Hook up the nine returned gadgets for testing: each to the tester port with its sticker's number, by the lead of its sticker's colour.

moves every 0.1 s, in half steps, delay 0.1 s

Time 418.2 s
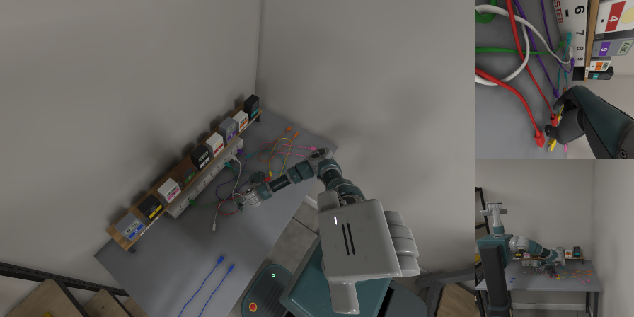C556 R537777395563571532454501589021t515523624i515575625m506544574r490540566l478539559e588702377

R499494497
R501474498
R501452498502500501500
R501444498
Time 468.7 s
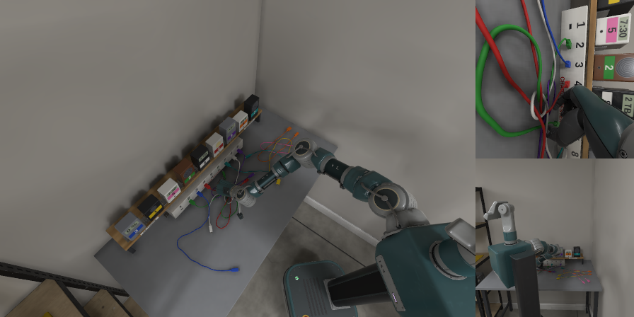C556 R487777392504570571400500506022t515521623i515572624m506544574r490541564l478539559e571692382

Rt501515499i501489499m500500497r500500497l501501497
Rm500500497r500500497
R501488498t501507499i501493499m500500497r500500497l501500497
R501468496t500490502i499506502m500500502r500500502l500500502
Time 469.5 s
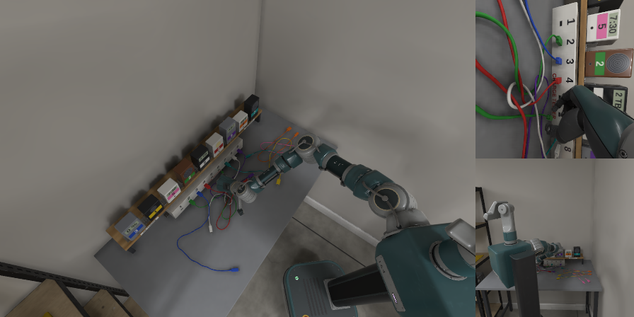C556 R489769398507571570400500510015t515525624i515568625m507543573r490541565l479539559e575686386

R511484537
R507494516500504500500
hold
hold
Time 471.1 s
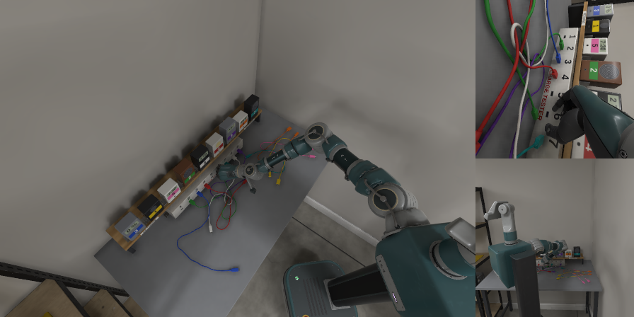C556 R484767408471564571408501461016t515525624i515569626m507543574r490540566l479539559e583681392

R503538499e484526485
R501544498e481530482
R501536498
R503522497
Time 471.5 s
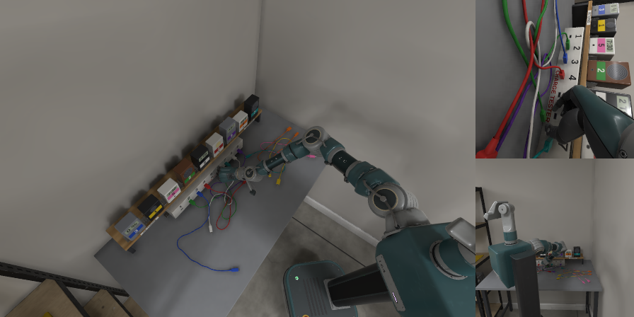C556 R484774409471564571408500462016t515525624i515569626m507543574r490540566l479539559e580686389

hold
hold
hold
R503500497t500504500i500495500
R504502495500498500500
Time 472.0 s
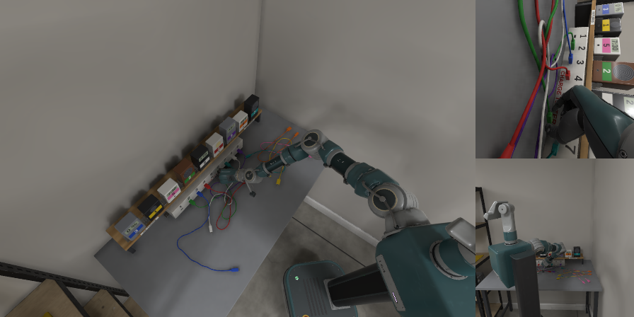C556 R484776409471564571408500462016t515525624i515569626m507543574r490540566l479539559e580687388

R505504493500496500500t500504500i500494500
R506504496t499504500i500494500
R506504496i501494500
R503502497t501503501i501494500
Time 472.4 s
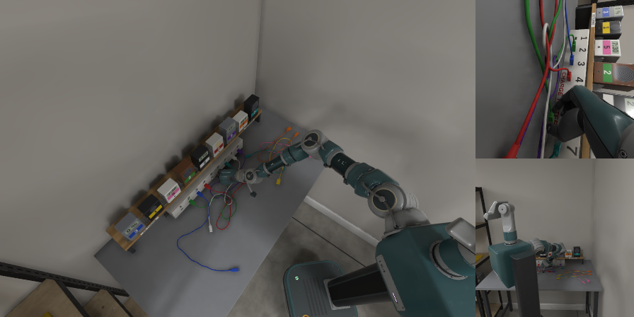C556 R484777408469564570408500460007t514530624i515562626m507543574r490540566l479539559e580688388

Rt501503500i501492499
Rt500504500i501491499
R503504499t500506500i501492499
Rt501503499i501494498
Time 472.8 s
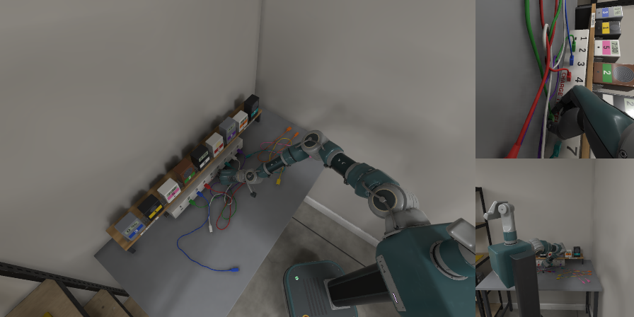C556 R484777408469564570408500460003t515533625i516558627m507543574r490540566l479539559e580688388

Rt501510496i502488495m500500498r500500498l500501499
Rt502516494i503481492m500500497r500500497l501500497
Rt502517494i504479492m500500497l501500497
Rm500500497r500500497l501500497
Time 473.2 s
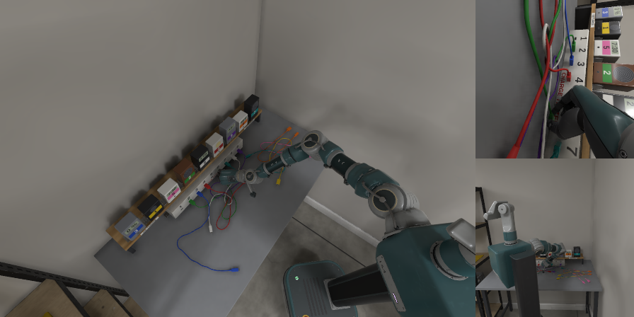C556 R484777408469564570408500460001t515535624i516557626m507543572r490540564l479539557e580688388

Rm500500497r500500497
Ri500480491m500500497l500500498
R507514494499498497500m500500497r500500497l500500498
R503494497t503519493i499477489m500500497l500501498
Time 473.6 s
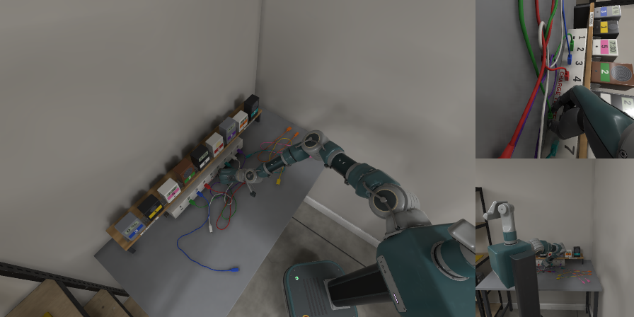C556 R484776408469563571408499460000t515535624i523556626m507543568r490540560l479539555e580688388

R506484496t502521492i497478489m500500497r500501497l500501498
R496456488501494498500t505521492m500500497l500501498
R482426469500488500500i504477490m500501498
R465416447500480500500t504523492m500501498r499501499l500501499
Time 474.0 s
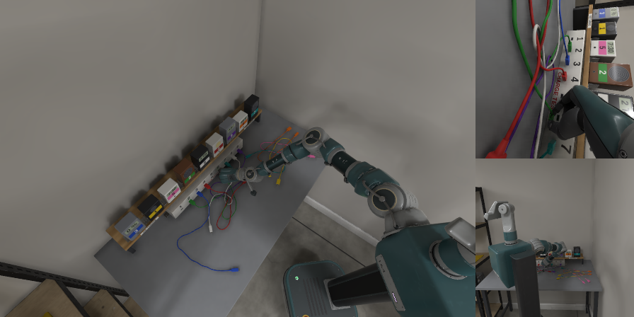C556 R483770406468564569410500457001t513534624i516555625m507543564r491541557l479540552e582682391

R450426431500472500500
R441440421500468500500
R436448418500466500500t502523491i504477489m500501499r500502499l500501499
R436458416500464500500
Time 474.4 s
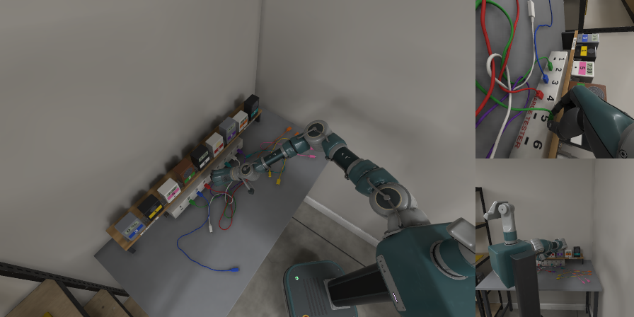C556 R472756392455565561420500440001t513533624i517555626m507544563r490541557l478541551e578677391

R438464417500466500500
R449472428500470500500
R463478447500478500500t505516495i502484493
R480488468500488500500t506513496i502487494
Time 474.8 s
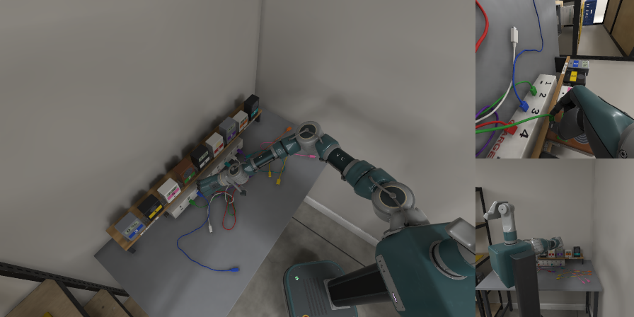C556 R458750375442565549436501423001t509534624i517554625m507545562r490543556l478542550e569674387

R493494486498494499500t505510497i502490496
hold
R503498499500500500500
Rt503512497
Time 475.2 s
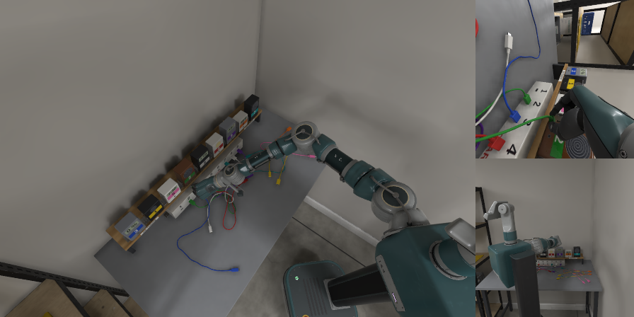C556 R456749373440565546439500421002t510532624i517554625m507545562r490543556l478542550e567673386

hold
R504500501500508500500
R505502509500518500500t503511497i501491497
R503504514500526500500
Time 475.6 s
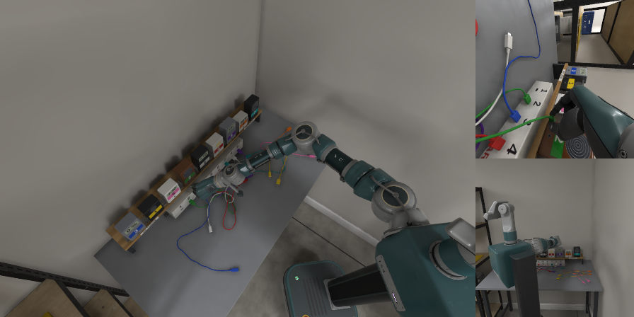C556 R456749373442565549436500423002t509532624i517554625m507545562r490543556l478542550e567674386

R499506519501530498500i501491497e487508488
R494506519501526498500t503510498e482504486
R492500514500514500500e485502490
R494498509
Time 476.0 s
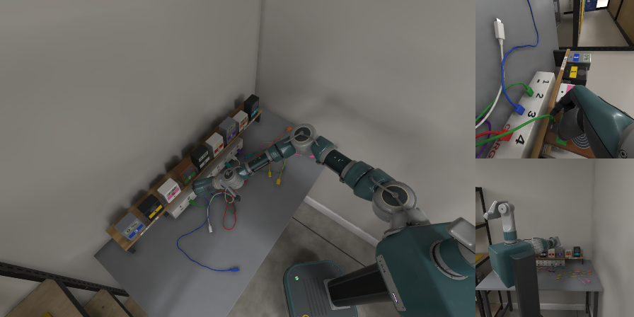C556 R456751378453566559423501436002t509533624i516555625m507545562r490543556l478542550e565675384

hold
R501498498
hold
hold
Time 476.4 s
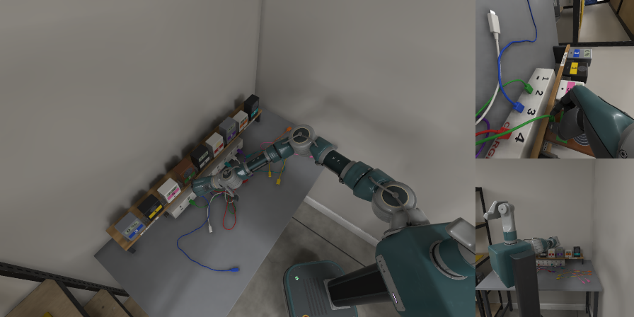C556 R455751379453566559423501437002t509533624i516555625m507545562r490543556l478542550e564675384

R499498497502498505500
R496498499505496509500
R496500500
R497498501
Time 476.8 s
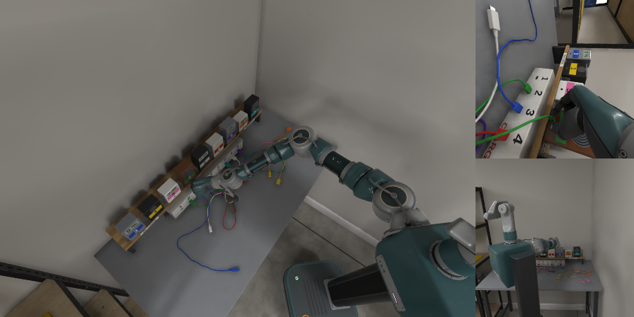C556 R454751379450563559424500435002t509532624i516555625m507545562r490543556l478542550e565677383

R499498502
R502498505
R506498507502500501500t504511497
R506500507t504513496i502489496
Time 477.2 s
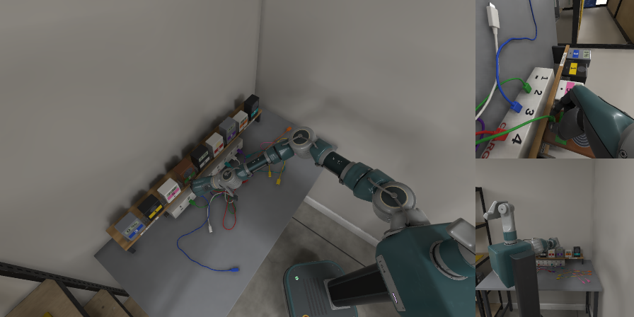C556 R454751380449562559424500435002t509532624i516554625m507545562r490543556l478542550e565677383

R501500503t503511497i502491497
R497498497t503510497i501492497
R496498494t503511497i501491497
R498500495t504513496i502489496
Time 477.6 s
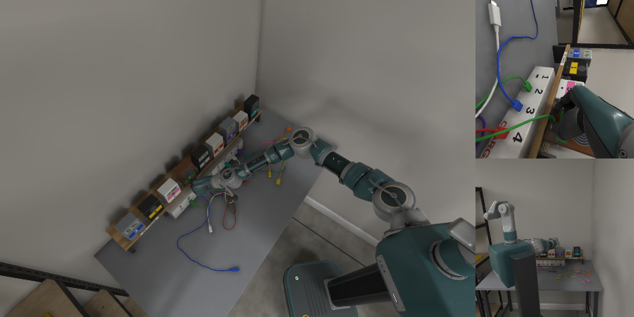C556 R453751380449562560424500435002t510532624i516554625m507545562r490543556l478542550e565678383

R501500498t504516496i503487495
R504498501500498500500t503517495i502485494
R505498504t503519494i501484493
R505498504t504520493i502482492
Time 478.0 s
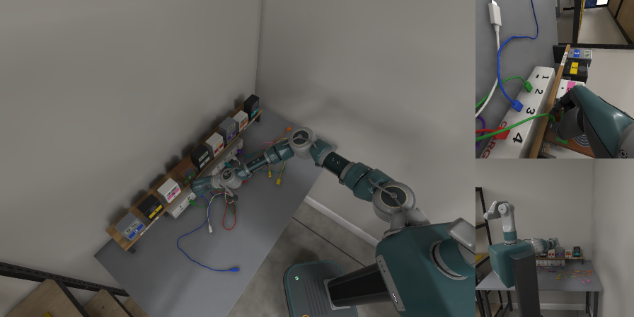C556 R454751380449562559424500435001t510533624i516555625m507545562r490543556l478542550e565678383

R501498503503500499500i504481492
R498496499503498497500i501483492
R496496494507492492500t505518494i499484493
R498496499512486487500i504482492
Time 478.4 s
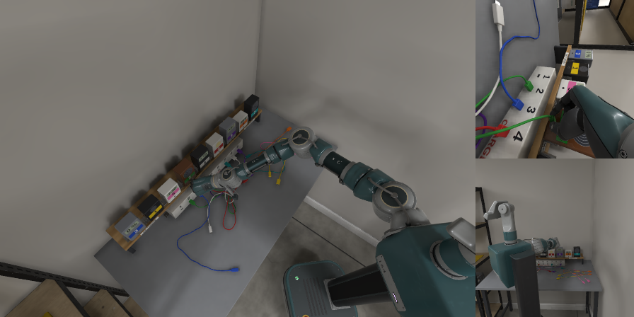C556 R453751380449562560426504433001t508533624i517554625m507545562r490543556l478542550e564676383

R499496497515482484500
R499496497515482484500
R500496500509488488500
R500496500
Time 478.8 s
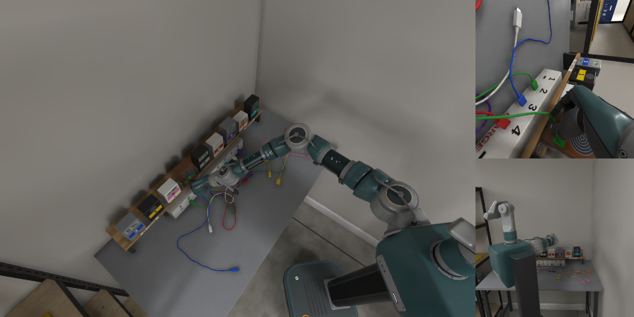C556 R453751381449562560435517426002t510533624i516554625m507545562r490543556l478542550e559668381

hold
hold
Rt503525490i504479490m500500501
R497496503502498501500t505533485i506471484l500500501
R494496504502496501500t505534484i506470483
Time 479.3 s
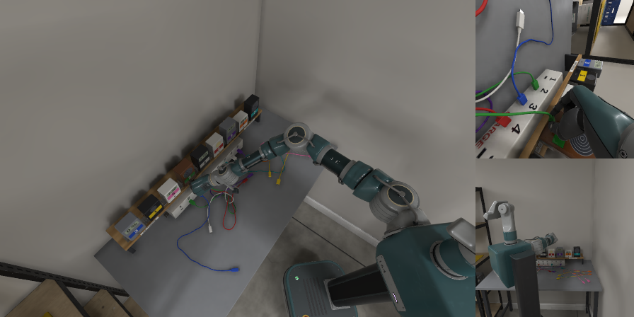C556 R453751381449562559435518426001t510533624i517554625m507545563r490543556l478542550e558667381

R493494506499496502500
R491494505497496503500
R491498505503496497500
R490502504514496491500
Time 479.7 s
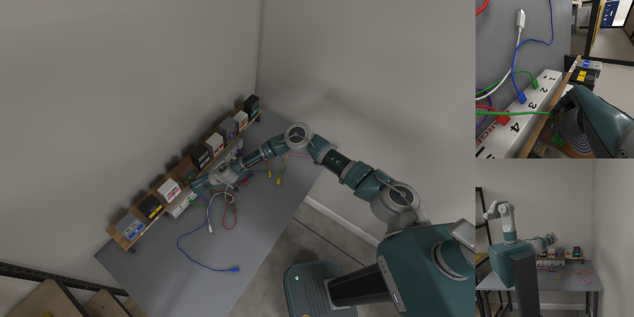C556 R453751381448563558437517424000t508535623i517554625m507545563r490543556l478542551e557666380

R489498506514496491500
R489494506
R493496506491500505500t513530487l501500500
R497496507481500514500
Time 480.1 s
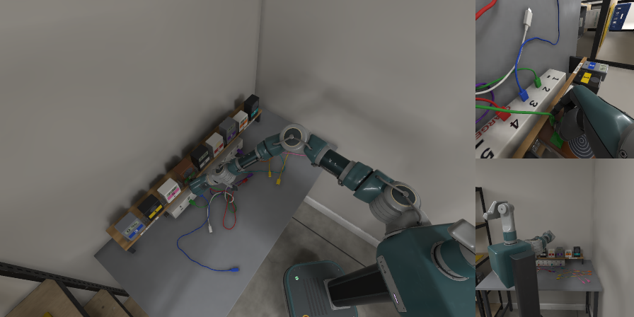C556 R452751382449561561440525424000t500538620i518550624m507545563r490543556l478542551e555664378

R496492511487500512500
R494490509499500504500t518528489i504474485
R493492506510500496500
R493496508514500491500t518526490i505473484
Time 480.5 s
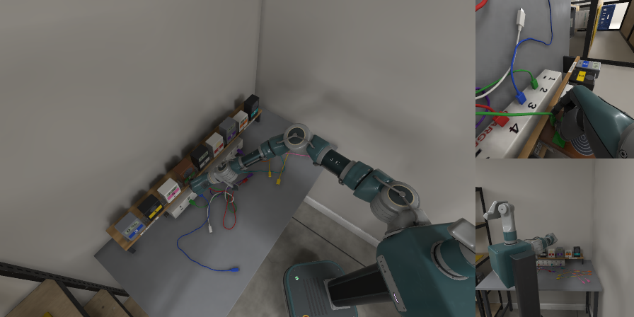C556 R452751382446562557438517423000t500539620i518551624m507545563r490543556l478542551e557667379

R492494510507500494500
R494494510499500502500
R494492510497500503500
hold
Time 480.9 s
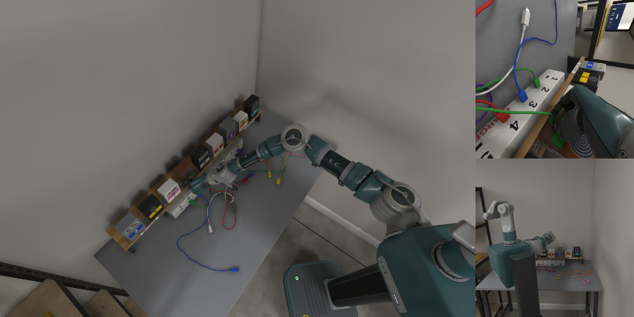C556 R452751382448562559439521424000t500539620i518551624m507545563r490543556l478542551e556665378

hold
hold
R494496510
R494498510
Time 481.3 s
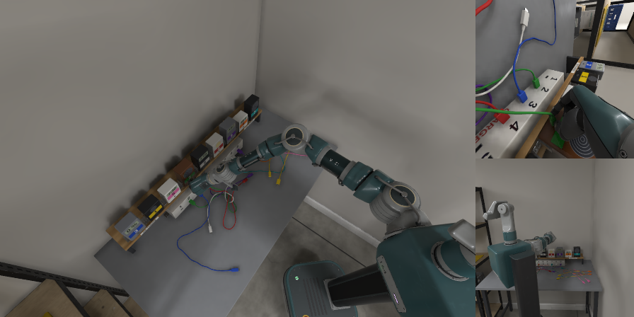C556 R452751382448562558439521423000t500539620i518551624m507545563r490543556l478542551e556665378

hold
R496500511
R500500504499502502500
R503500497497504501500
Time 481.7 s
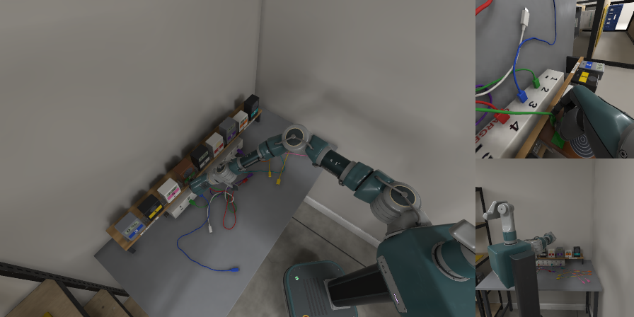C556 R452751382447562559438520424000t500539620i518551624m507545563r490543556l478542551e556666379

R507500494497504501500
R507500492
R507500492
R507500492498500499500
